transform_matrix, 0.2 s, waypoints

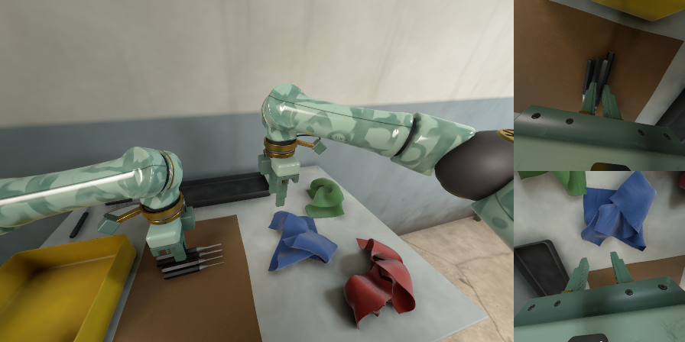R 565 -50 963, 1 0 -100, -97 -26 -1, 40. L 459 171 887, -1 1 -100, 97 26 0, 12. Base. Head 0 32. Camera 226 0 1244, 85 0 -52, 0 -100 0
right matrix: 0.260 -0.966 0.008 0.565 -0.966 -0.260 -0.002 -0.050 0.004 -0.008 -1.000 0.963; gripper: 0.040
left matrix: -0.259 0.966 -0.005 0.459 0.966 0.259 0.006 0.171 0.007 -0.003 -1.000 0.887; gripper: 0.012
base: 0.000 0.000 0.000
head: 0.000 0.551

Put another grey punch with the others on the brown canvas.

right matrix: 0.258 -0.966 0.010 0.568 -0.966 -0.258 -0.005 -0.056 0.007 -0.008 -1.000 0.963
left matrix: -0.259 0.966 -0.005 0.458 0.966 0.259 0.003 0.171 0.004 -0.004 -1.000 0.880; gripper: 0.008
head: -0.002 0.551
